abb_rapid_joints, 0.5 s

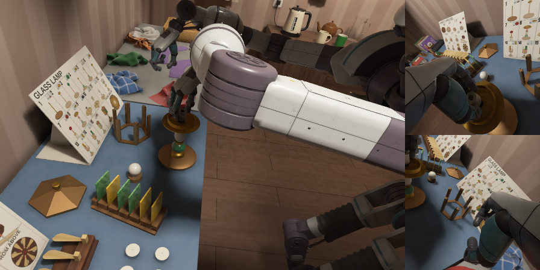R joints 82 63 -38 82 94 -76 -34, 775 -492 967, -4 3 -100, 71 70 0, 16, tips 24 33 134, 25 83 136, 9 54 93. L joints 127 -1 -100 92 77 -111 145, 658 -191 968, 0 -1 -100, -57 -82 1, 33, tips 22 -31 153, 34 -85 155, 9 -85 154. Torso joints 407. Base. Camera 618 588 1481, -4 -79 -61, -99 -5 14
T_ROB_R: MoveAbsJ [82.4,62.7,-37.8,81.5,94.0,-76.1,-34.5], vmax, fine, tool0;
T_ROB_R: g_MoveTo 15.5;
T_ROB_R: Set_thumb [23.8,32.7,133.5];
T_ROB_R: Set_index [25.4,83.3,135.9];
T_ROB_R: Set_middle [8.7,54.0,92.7];
T_ROB_L: MoveAbsJ [126.9,-1.3,-99.7,91.8,76.7,-110.5,145.2], vmax, fine, tool0;
T_ROB_L: g_MoveTo 33.4;
T_ROB_L: Set_thumb [21.9,-31.0,153.4];
T_ROB_L: Set_index [33.6,-84.7,154.5];
T_ROB_L: Set_middle [9.4,-84.8,154.1];
Set_torso [407.1];
Set_base [0.0,0.0,0.0];

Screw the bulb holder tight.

T_ROB_R: g_MoveTo 15.8;
T_ROB_R: Set_thumb [23.9,32.6,133.5];
T_ROB_R: Set_index [25.2,83.1,135.7];
T_ROB_R: Set_middle [8.7,54.0,92.6];
T_ROB_L: MoveAbsJ [127.0,-1.5,-99.8,91.6,76.7,-110.7,144.7], vmax, fine, tool0;
T_ROB_L: g_MoveTo 24.3;
T_ROB_L: Set_thumb [20.9,-37.0,153.4];
T_ROB_L: Set_index [33.6,-79.7,154.5];
T_ROB_L: Set_middle [9.4,-80.8,154.0];
Set_base [0.0,-0.1,0.0];
